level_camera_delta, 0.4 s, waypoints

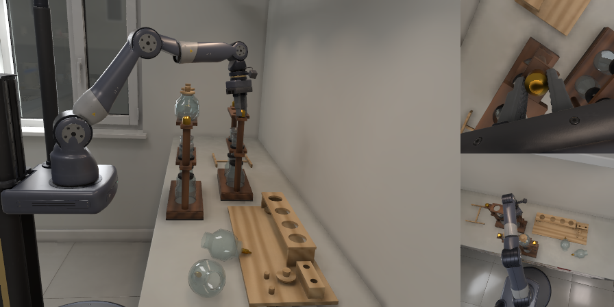R 55 221 1332, 15 98 -10, -58 0 -82, 27. Base. Camera 1399, 2 28 96, 100 -5 0

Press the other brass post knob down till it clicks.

R501493500500500500515 B500500500
